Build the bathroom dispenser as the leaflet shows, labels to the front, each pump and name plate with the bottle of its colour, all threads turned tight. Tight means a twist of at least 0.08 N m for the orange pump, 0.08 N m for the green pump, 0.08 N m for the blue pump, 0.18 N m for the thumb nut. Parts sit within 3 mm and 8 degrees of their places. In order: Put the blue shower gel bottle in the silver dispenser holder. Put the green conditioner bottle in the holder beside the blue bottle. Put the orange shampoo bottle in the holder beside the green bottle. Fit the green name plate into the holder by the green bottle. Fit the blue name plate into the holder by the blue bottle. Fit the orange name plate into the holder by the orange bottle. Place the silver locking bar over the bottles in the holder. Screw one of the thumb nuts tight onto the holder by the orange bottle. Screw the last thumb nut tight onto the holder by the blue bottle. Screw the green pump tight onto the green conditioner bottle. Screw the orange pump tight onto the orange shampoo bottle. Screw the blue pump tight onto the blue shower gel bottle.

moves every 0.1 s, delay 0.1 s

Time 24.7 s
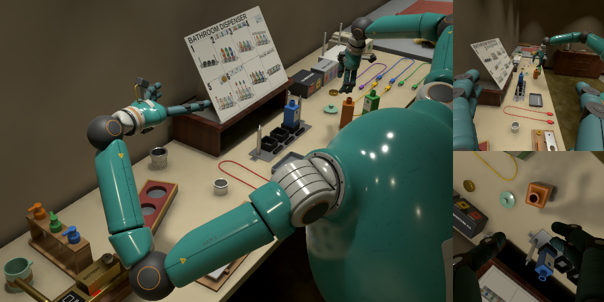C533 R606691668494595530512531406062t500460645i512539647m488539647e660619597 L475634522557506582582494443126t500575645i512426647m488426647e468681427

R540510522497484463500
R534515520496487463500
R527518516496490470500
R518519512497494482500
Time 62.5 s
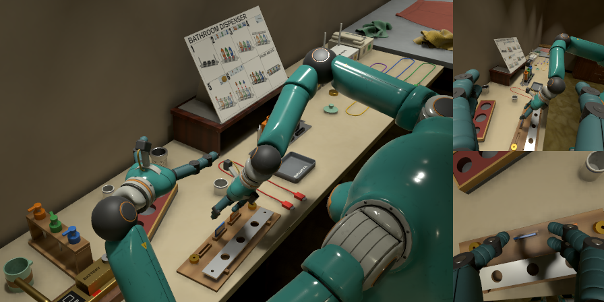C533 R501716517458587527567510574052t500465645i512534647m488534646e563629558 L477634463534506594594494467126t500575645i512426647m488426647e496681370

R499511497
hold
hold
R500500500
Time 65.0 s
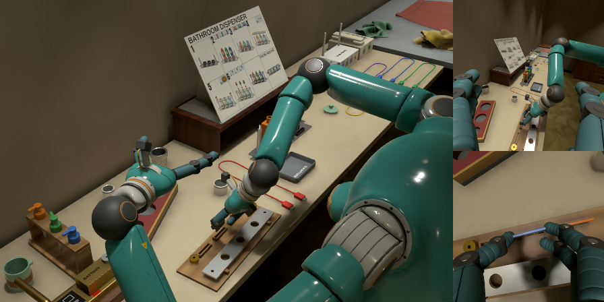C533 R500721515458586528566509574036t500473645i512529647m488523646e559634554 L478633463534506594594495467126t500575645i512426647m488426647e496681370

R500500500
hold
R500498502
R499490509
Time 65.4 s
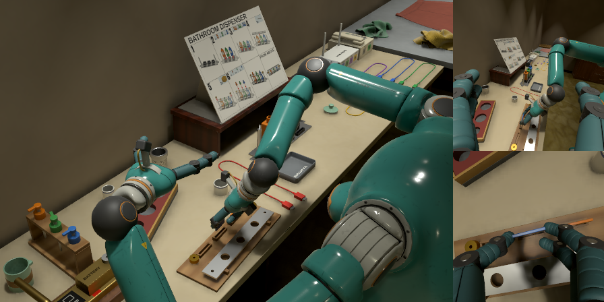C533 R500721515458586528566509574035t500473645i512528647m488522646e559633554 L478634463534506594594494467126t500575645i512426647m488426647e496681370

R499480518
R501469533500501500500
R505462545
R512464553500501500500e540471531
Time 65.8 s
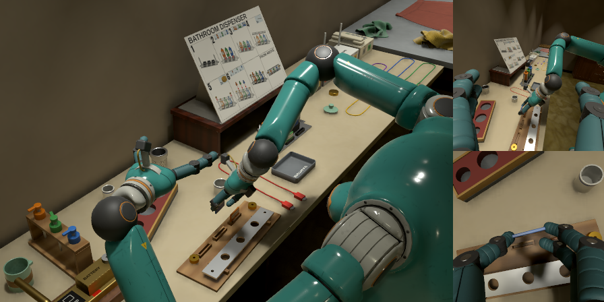C533 R500711526458586528567509574035t500473645i512528647m488522646e565627560 L477634463534506594594495467126t500575645i512426647m488426647e496681370

R520471557500502500500e546476531
R526479559e552483532
R531485560501501500500e555490530
R535493560e556496526
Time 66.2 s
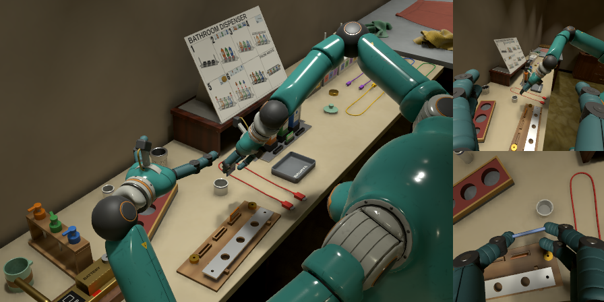C533 R509699551458586529568509573035t500473645i512528647m488522646e585617573 L478634463534506594594495467126t500575645i512426647m488426647e496681370

R536495559500502500500e557497521
R537500558e557501517
R539504558e555506513
R539504558501501500500e553505508
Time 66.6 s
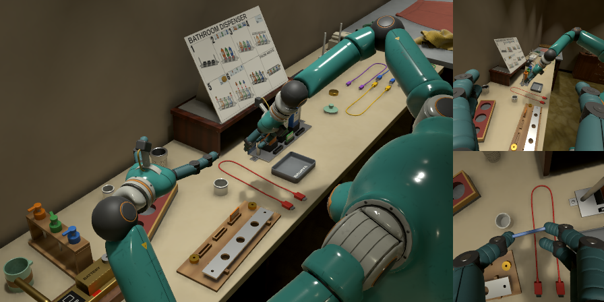C533 R525698576458586529569509572035t500473645i512528647m488522646e609616583 L478634463534506594594494467126t500575645i512426647m488426647e496681370

R539508557501502499500e549506505
R539509556e543506501
R540512556500501500500e539507499
R539511556501501500500e534507498
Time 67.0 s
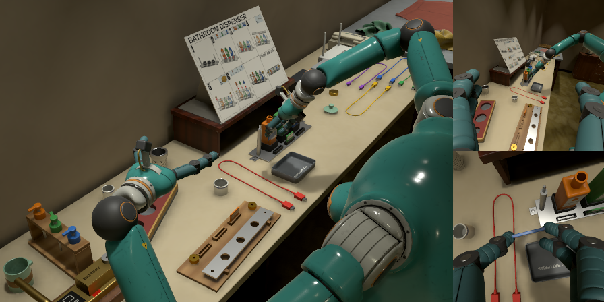C533 R541701601459586530571509570035t500473645i512528647m488522646e631619586 L478633463534506594594495467126t500575645i512426647m488426647e496681370

R539514556501502500500e526506497
R538515556
R536517556
R534518556501501499500
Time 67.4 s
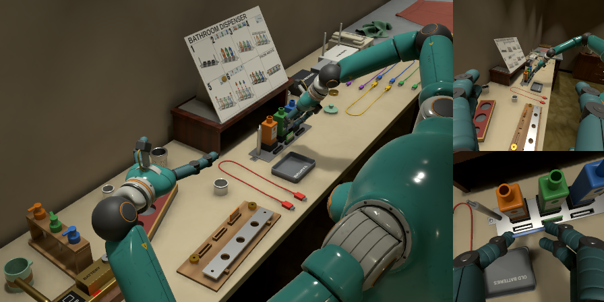C533 R557708626459586531572509569035t500473645i512528647m488522646e643622585 L478634463534506594594494467126t500575645i512426647m488426647e496681370

R532520555
R523521549501501500500
R514521539
R506521523
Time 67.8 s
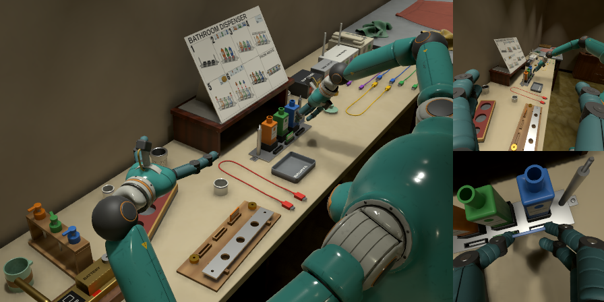C533 R569717649460586532573509568035t500473645i512528647m488522646e642628587 L478633463534506594594495467126t500575645i512426647m488426647e496681370

R501520509
R499512501
hold
hold
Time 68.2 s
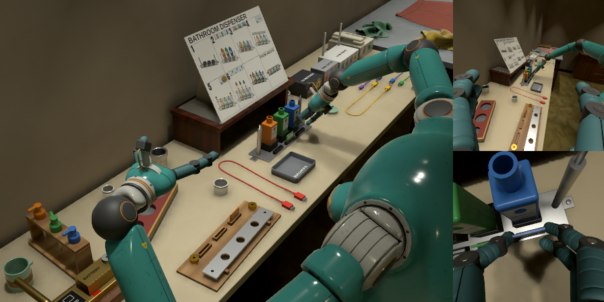C533 R569723653459585532573509568035t500473645i512528647m488522646e638634588 L478634463534506594594494467126t500575645i512426647m488426647e496681370

R500500500
R499501500
R498504501499500500500
R498506501498501501500
R499507501
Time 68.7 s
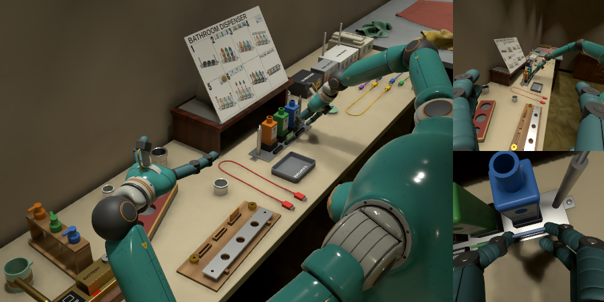C533 R569724653459585532573509568035t500473645i512528647m488522646e637635589 L478634463534506594594495467126t500575645i512426647m488426647e496681370

R500505501
R500505500
R500505500
hold
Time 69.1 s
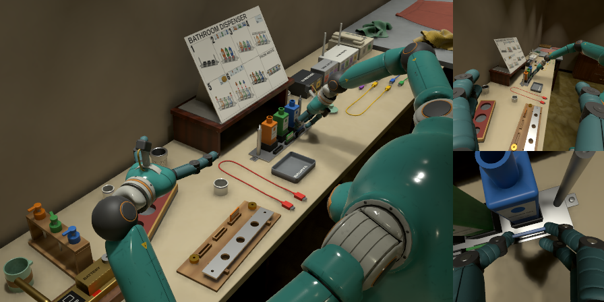C533 R569727653459586531574511567035t500473645i512528647m488522646e637637589 L478634463534506594594494467126t500575645i512426647m488426647e496681370

hold
R500500500
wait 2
R500502500
R500504500
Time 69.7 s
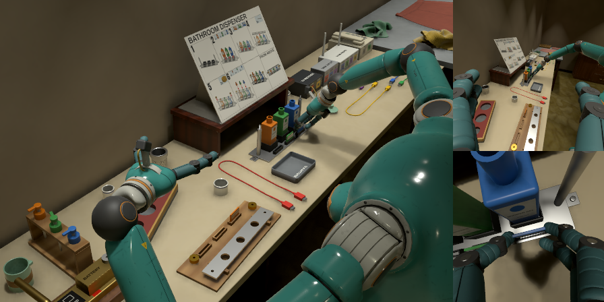C533 R569728653459586531574511567035t500473645i512528647m488522646e636637589 L478634463534506594594494467126t500575645i512426647m488426647e496681370

R500505500
R500504500t500504499i500494499
R500502500t500501500i500498500
R500501500t500499500i500501500m500501500
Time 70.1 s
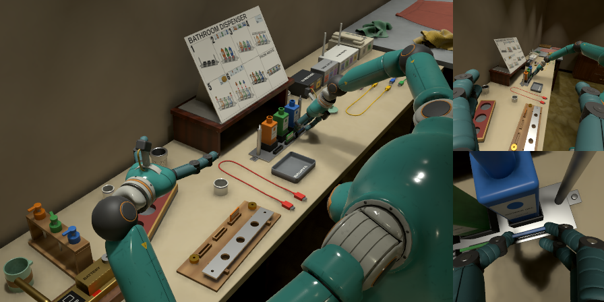C533 R569729653459586531574511567035t500473645i512529647m488522646e636638589 L478634463534506594594494467126t500575645i512426647m488426647e496681370

Rt500498500i500502500m500502500
Rt500497500i500503500m500504500
Rt500496500i500504500m500505500
Rt500495500m500508501
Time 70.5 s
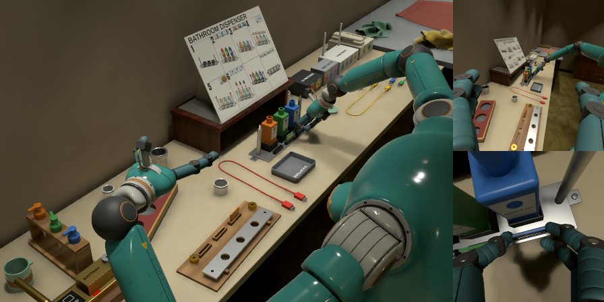C533 R569730653459586531574511567040t500470645i512531647m488524646e636638589 L478634463534506594594494467126t500575645i512426647m488426647e496681370

Rm500507501
hold
Rm500503500
hold
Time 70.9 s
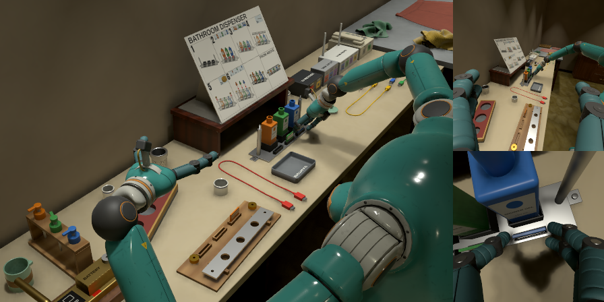C533 R569730653459586531574511567050t500466645i512534647m488532647e636639589 L478634463534506594594494467126t500575645i512426647m488426647e496681370

hold
R504490497
R508481493t500499500m500501500
R509477490
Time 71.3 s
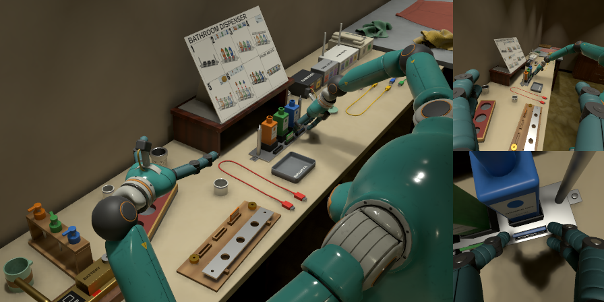C533 R569728653459586531574511567051t500466645i512534647m488533647e637637589 L477634464534506594594494467126t500575645i512426647m488426647e496681370

R504479486499499499500t500499500m500501500e512481495
R491479478498499498500
R478478468497499497500
R470480457497499496500
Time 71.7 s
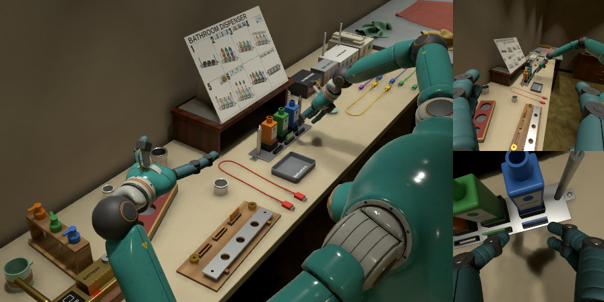C533 R570718646460586530573510567052t500465645i512534647m488534646e642629587 L478633463534506594594495467126t500575645i512426647m488426647e496681370

R465481451497499496500
R463484448497499497500
R464487447497499498500e482488501
R464489446497499498500e478488501
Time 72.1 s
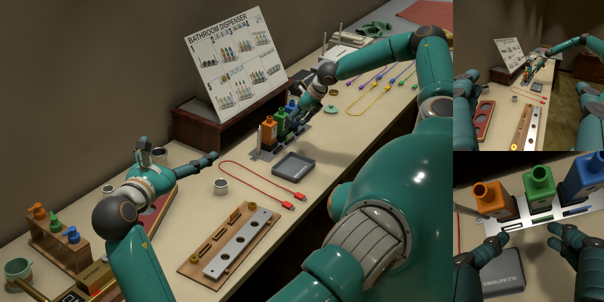C533 R557710625464590526572509568052t500465645i512534647m488534646e639623586 L478634463534506594594494467126t500575645i512426647m488426647e496681370

R465490445498499499500e474489501
R466495443498499499500e471492500
R466493444499498499500e469493499
R467496443e463493497
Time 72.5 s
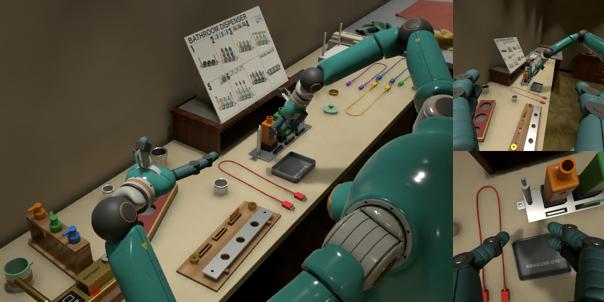C533 R542706601466591524572509569052t500465645i512534647m488534646e628618586 L477634463534506594594494467126t500575645i512426647m488426647e496681370

R468498442499499500500e459495495
R468500442500499501500e457496493
R470504441500499501500e453499490
R471504441501499502500e451500486
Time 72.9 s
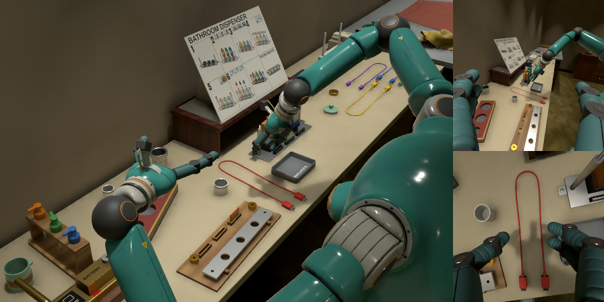C533 R529705576466591523570508571052t500465645i512534647m488534646e611616584 L478634464534506594594494467126t500575645i512426647m488426647e496681370

R472506441501498502500e451501483
R474512441501498502500e448508479
R476515442502499503500e449512476
R481520448503499504500e453517475
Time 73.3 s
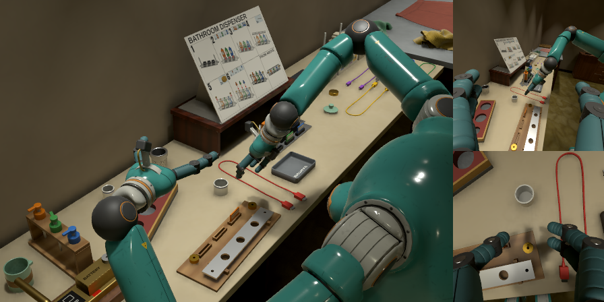C533 R517708550463590524568508573052t500465645i512534647m488534646e589617576 L478634463534506594594494467126t500575645i512426647m488426647e496681370

R485522457503499504500e461520477
R492522474502499503500e474518484
R497518489e487515493
R500512497
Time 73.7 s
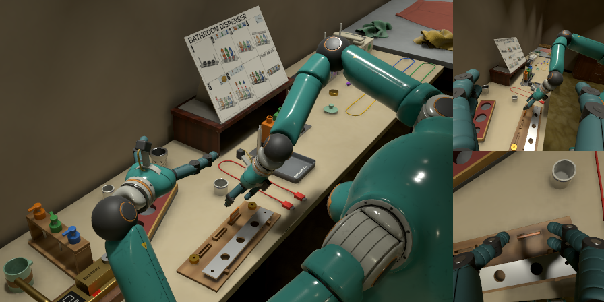C533 R510717532459587527567509574052t500465645i512534647m488534646e572625566 L477634463534506594594494467126t500575645i512426647m488426647e496681370

hold
hold
hold
R501508501
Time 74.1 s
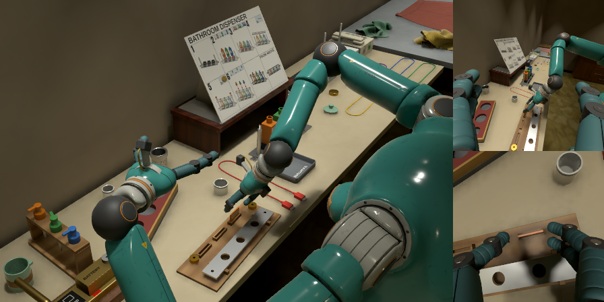C533 R510720531458587527567509574052t500465645i512534647m488534646e570627566 L478633463534506594594495467126t500575645i512426647m488426647e496681370

R501514501501500500500
R500515500
R499513500
R500513500
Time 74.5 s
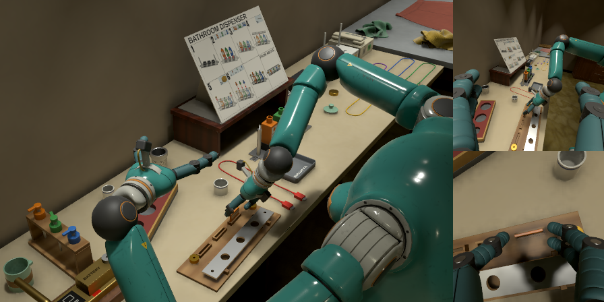C533 R510724531458586528567508574052t500465645i512534647m488534646e569631566 L478634464534506594594494467126t500575645i512426647m488426647e496681370

R501511500
R500506500
R500502500
hold
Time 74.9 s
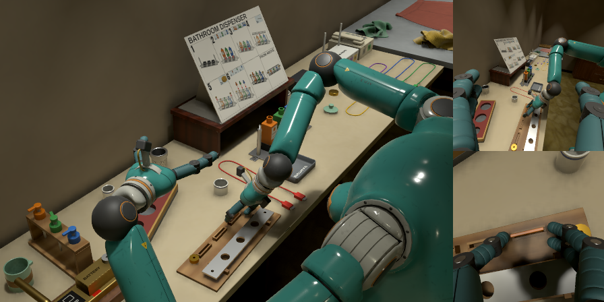C533 R510729531458586528567508574052t500465645i512534647m488534646e568634565 L478634463534506594594494467126t500575645i512426647m488426647e496681370

Rt500504500i500495499m500496500
Rt500512500i500488499m500488500
Rt500502500i500498500m500499500
Rt500505499i500496499m500496499
R500499500t500505498i500495499m500497499
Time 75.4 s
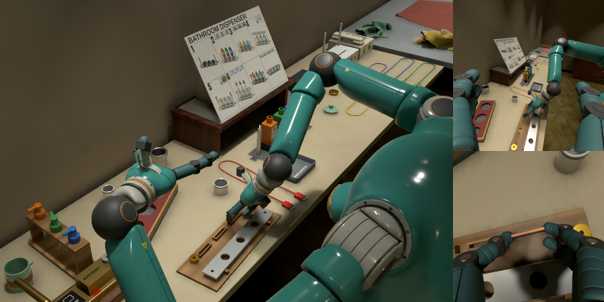C533 R510729531458586528567508574040t500471646i512528647m488527647e569635565 L478634463534506594594495467126t500575645i512426647m488426647e496681370

R500493500
R500486500t500506499i500494499m500496500e503487500
R500482500i500493499e503484500
R500484500e503486500
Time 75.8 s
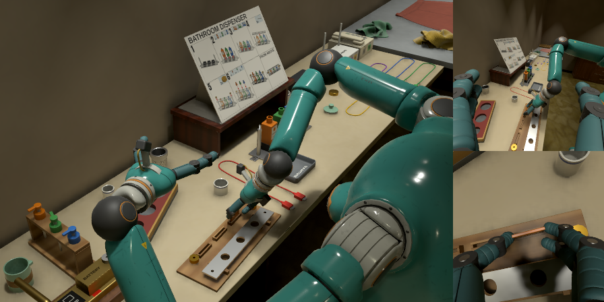C533 R510726531458586528567508574037t500472645i512528647m488525646e569632566 L478633463534506594594495467126t500575645i512426647m488426647e496681370

R500491500i500492498
Rt500505499i500491498m500499499
hold
hold
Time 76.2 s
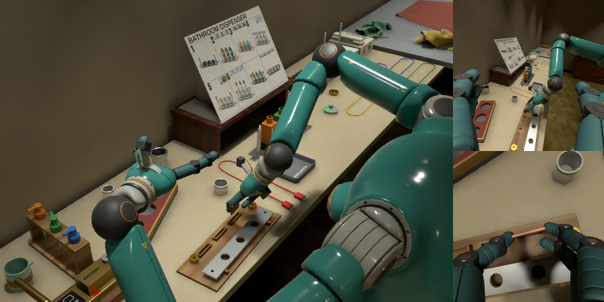C533 R510721531458586528567508574036t500473645i512528647m488522645e570628566 L478634463534506594594495467126t500575645i512426647m488426647e496681370

R501494511
R502486525
R506477540
R510472552500501500500
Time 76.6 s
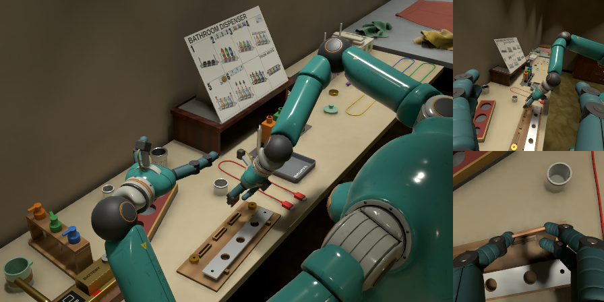C533 R511718536458586528567508574036t500473645i512528647m488522645e574626568 L477634463534506594594494467126t500575645i512426647m488426647e496681370

R514472558e548477523
R519476560500502500500e551480520
R524480561500502500500e553487518
R528484561500502500500e553492515
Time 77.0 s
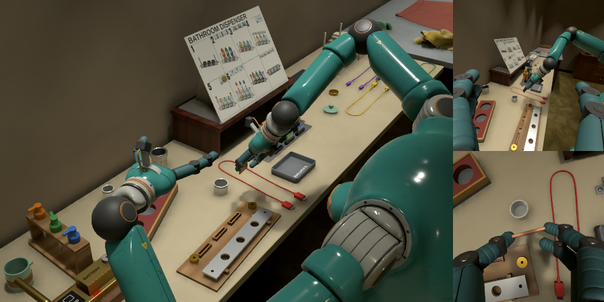C533 R518705564458586529568509573036t500473645i512528647m488522645e594617579 L478633463534506594594495467126t500575645i512426647m488426647e496681370

R533493560500502500500e553498513
R535497559501503500500e550503510
R537504558501503500500e546505507
R538511557501502500500e539507504
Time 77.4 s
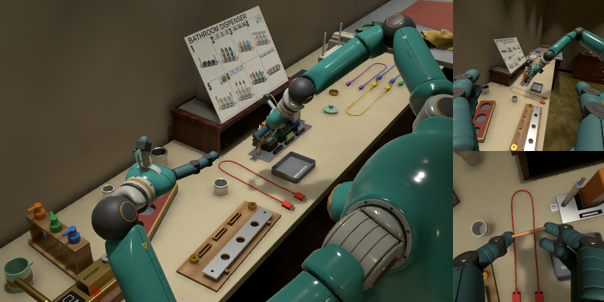C533 R531702590459586530571509570036t500473645i512528647m488522645e617615584 L478633463534506594594495467126t500575645i512426647m488426647e496681370

R536519556501502500500
R531525554501502500500e523517505
R521531546501502500500e508520505 Le499502500
R511531536
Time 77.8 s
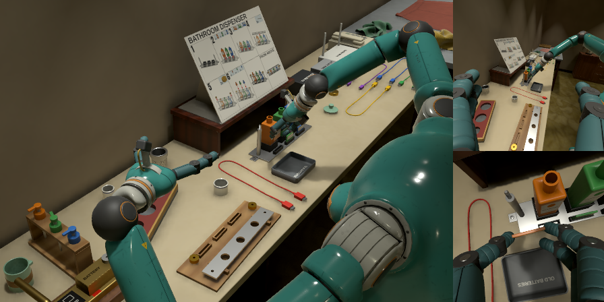C533 R545712614460586532573509568036t500473645i512528647m488522645e631620586 L478634463534506594594494467126t500575645i512426647m488426647e496681370

R503525521
R501524507500501500500
R499513501
hold
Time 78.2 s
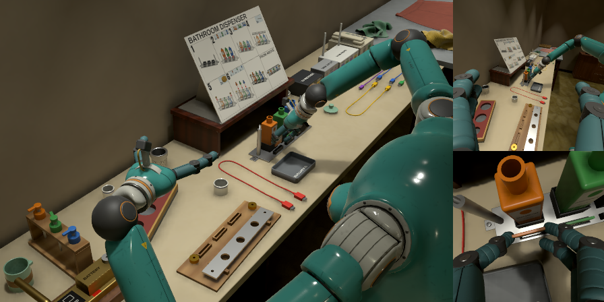C533 R547723622460586532574509567036t500473645i512528647m488522645e628627588 L478634463534506594594495467126t500575645i512426647m488426647e496681370

hold
R500500499
R500501499
R501503500499500500500
R502506501
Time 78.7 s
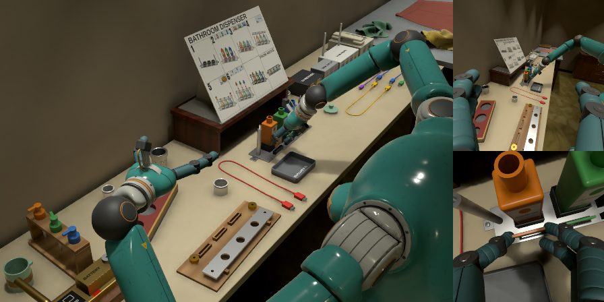C533 R547723622460585533574509567036t500473645i512528647m488522645e628628588 L478634463534506594594495467126t500575645i512426647m488426647e496681370

R501507501
R500506501
R500505501
R500505500
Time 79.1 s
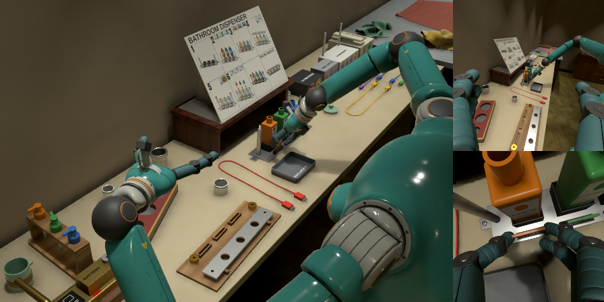C533 R547726622460586532574510567036t500473645i512528647m488522645e627629589 L478634463534506594594494467126t500575645i512426647m488426647e496681370

hold
hold
R500500500
hold
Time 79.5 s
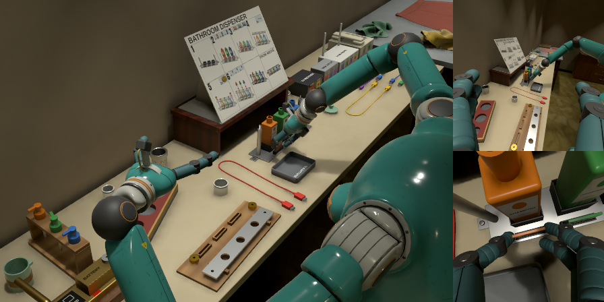C533 R547727622460586532574510567036t500473645i512528647m488522645e627630589 L478634463534506594594494467126t500575645i512426647m488426647e496681370

hold
R500502500
R500504500
R500504500
R500504500t500504500i500493499
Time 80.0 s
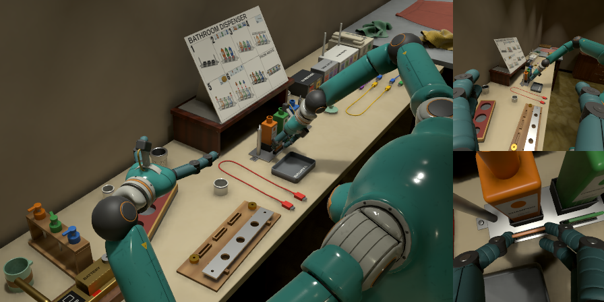C533 R547728622460586532574510567036t500473645i512528647m488522645e626630589 L478634463534506594594494467126t500575645i512426647m488426647e496681370

Rt500501500i500498500
Rt500499500i500501500m500501500
Rt500498500i500502500m500502500
Rt500497499i500503499m500504500
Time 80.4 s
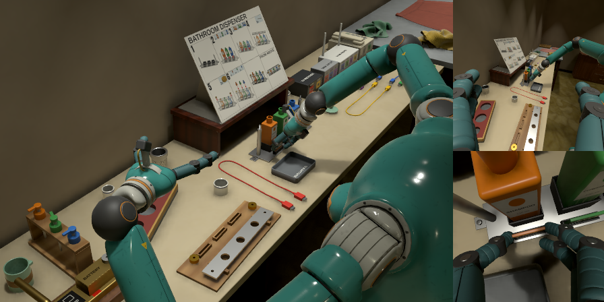C533 R547729622460586532574510567037t500471645i512529647m488522645e626631589 L478634463534506594594494467126t500575645i512426647m488426647e496681370

Rt500496500i500504500m500505500
Rt500496500i500503500m500507501
Rm500507501
Rt500498500
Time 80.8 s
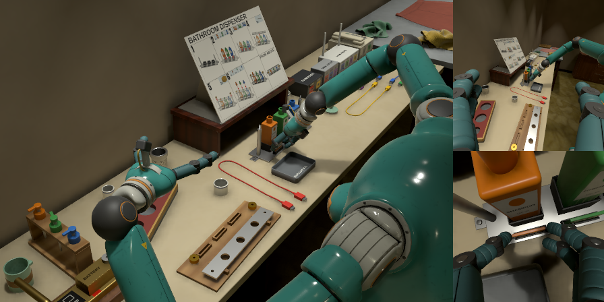C533 R547729622460586532574510567046t500468645i512533647m488528645e626631589 L478634463534506594594494467126t500575645i512426647m488426647e496681370

Rm500503501
hold
hold
hold
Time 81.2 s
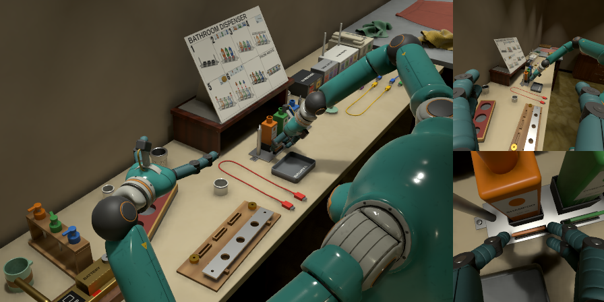C533 R547729622460586532574510567050t500466645i512533647m488533646e626631589 L478634463534506594594494467126t500575645i512426647m488426647e496681370

hold
hold
hold
hold
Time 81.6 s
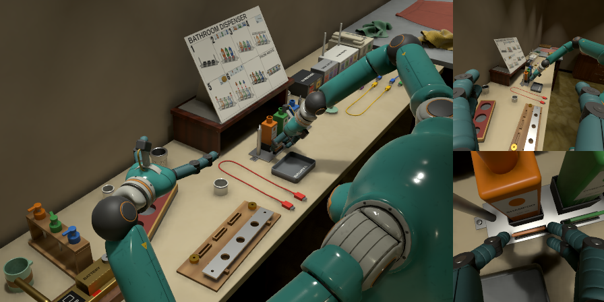C533 R547729622460586532574510567050t500466645i512533647m488533647e626631589 L478634463534506594594494467126t500575645i512426647m488426647e496681370

hold
hold
R504491496
R508481493t500496500i500504500m500504500
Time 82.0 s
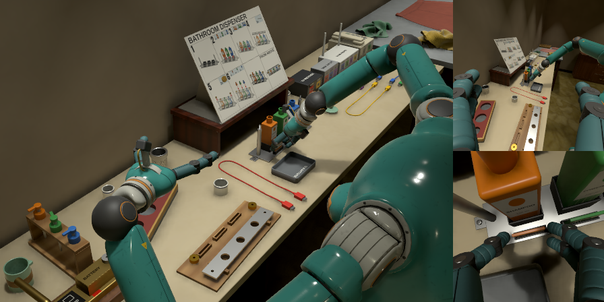C533 R547729622460586532574510567050t500466645i512533647m488533647e626631589 L478634463534506594594494467126t500575645i512426647m488426647e496681370

R509474492502501501500
R509471492503502500500
R505460495506503499500e517483495
R500449498507504499500e514480492
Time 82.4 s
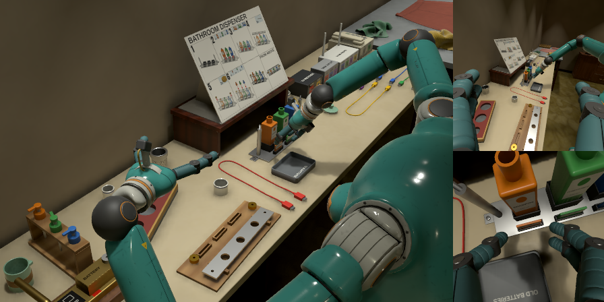C533 R551719619460585535575508566057t500462645i512536647m488536647e635626587 L478633463534506594594495467126t500575645i512426647m488426647e496681370

R497443500507505498500
R497445501505504496500
R498455501503502496500
R498468501501501498500
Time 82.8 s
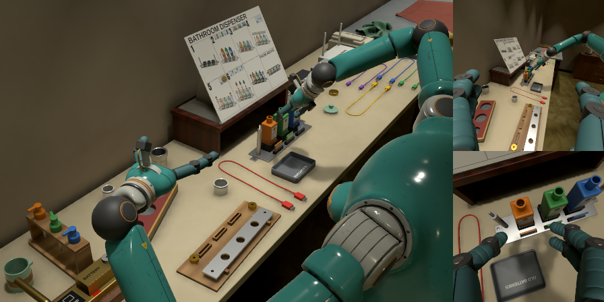C533 R551695619465582546579499562058t500462645i512537647m488537647e640618584 L478634463534506594594494467126t500575645i512426647m488426647e496681370

R499484501
hold
hold
hold
